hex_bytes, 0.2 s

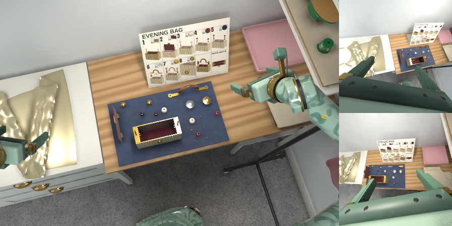R 241 772 360, -26 79 55, 90 0 43, 110. L -397 773 197, 10 79 61, 99 0 -15, 110. Base. Camera 1386, 0 95 31, 100 0 0

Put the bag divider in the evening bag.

7637FD8C78008008000007608008C5800800800000800800800
